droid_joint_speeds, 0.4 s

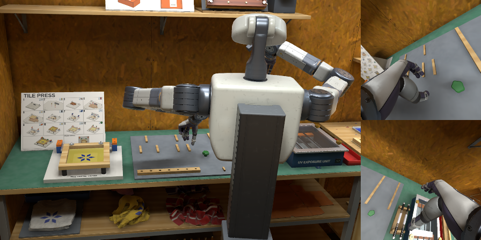R joints 91 33 -67 97 -119 95 -124, 612 -125 405, 0 0 -100, 100 0 0, 96, tips 15 -12 123, 21 106 124, 4 106 125, -13 107 122, -28 104 102. L joints 71 44 -97 109 34 -85 107, 542 210 97, 0 0 -100, -84 -53 0, 46, tips 15 -16 124, 23 -77 126, 6 -77 125, -10 -40 66, -22 -39 60. Torso joints 822. Base. Camera -1201 210 869, 93 3 -36, 4 -100 4

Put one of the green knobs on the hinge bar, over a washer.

[0.00, 0.00, 0.00, 0.00, 0.00, 0.00, 0.01, 0.00, 0.000, 0.000, 0.000, 0.000, 0.000, 0.000, 0.000, 0.000, 0.000, 0.000, 0.000, 0.000, 0.000, 0.000, 0.000, -0.11, -0.39, -0.04, -0.24, -0.14, 0.14, -0.12, 0.51, 0.000, 0.000, 0.000, 0.000, 0.000, 0.000, 0.000, 0.000, 0.000, 0.000, 0.000, 0.000, 0.000, 0.000, 0.000, 0.001, 0.000, 0.000, 0.000]
